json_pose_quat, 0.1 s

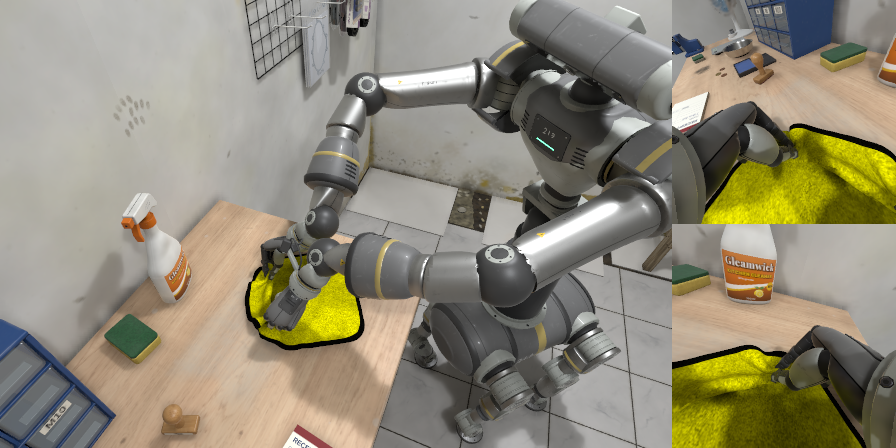R 734 -147 895, 38 24 -89, 53 -85 0, 0, tips 13 31 105, 14 44 106, 5 37 53, -8 36 47, -18 35 42. L 762 -19 910, 22 -38 -90, -80 -60 5, 0, tips 14 -30 105, 14 -42 105, 5 -38 53, -9 -36 47, -18 -35 43. Camera 804 466 1653, -26 -66 -71, -92 38 -1
{"right": {"position": [0.734, -0.147, 0.895], "rotation": [0.065, -0.935, -0.268, -0.224], "gripper": 0.000, "thumb": [0.013, 0.031, 0.105], "index": [0.014, 0.044, 0.106], "middle": [0.005, 0.037, 0.053], "ring": [-0.008, 0.036, 0.047], "little": [-0.018, 0.035, 0.042]}, "left": {"position": [0.762, -0.019, 0.910], "rotation": [0.123, 0.875, -0.429, 0.187], "gripper": 0.000, "thumb": [0.014, -0.030, 0.105], "index": [0.014, -0.042, 0.105], "middle": [0.005, -0.038, 0.053], "ring": [-0.009, -0.036, 0.047], "little": [-0.018, -0.035, 0.043]}}

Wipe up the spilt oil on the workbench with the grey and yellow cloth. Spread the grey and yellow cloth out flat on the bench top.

{"right": {"position": [0.734, -0.148, 0.892], "rotation": [0.066, -0.951, -0.236, -0.190], "thumb": [0.019, 0.071, 0.080], "index": [0.023, 0.007, 0.079], "ring": [-0.009, 0.036, 0.047]}, "left": {"position": [0.756, -0.024, 0.893], "rotation": [0.089, 0.863, -0.449, 0.214], "thumb": [0.019, -0.070, 0.081], "index": [0.023, -0.006, 0.078], "middle": [0.005, -0.037, 0.053], "ring": [-0.009, -0.035, 0.047]}}
